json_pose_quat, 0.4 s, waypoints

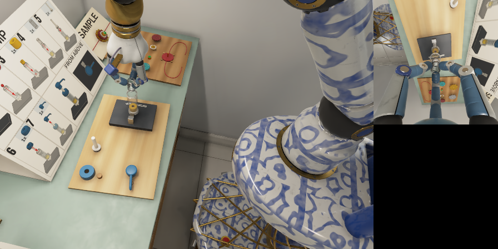R 548 9 167, 0 0 -100, 91 -41 0, 16, tips 0 -17 146, 14 8 146, -13 8 146. Base. Camera 310 412 653, 10 -56 -82, -93 -33 12
{"arm": {"position": [0.548, 0.009, 0.167], "rotation": [0.001, -0.840, -0.543, -0.003], "gripper": 0.016, "thumb": [0.000, -0.017, 0.146], "index": [0.014, 0.008, 0.146], "middle": [-0.013, 0.008, 0.146]}, "base": [0.000, 0.000, 0.000]}

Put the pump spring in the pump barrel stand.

{"arm": {"position": [0.548, 0.012, 0.156], "gripper": 0.001, "thumb": [0.000, -0.009, 0.143], "index": [0.004, 0.003, 0.141], "middle": [-0.004, 0.003, 0.141]}}
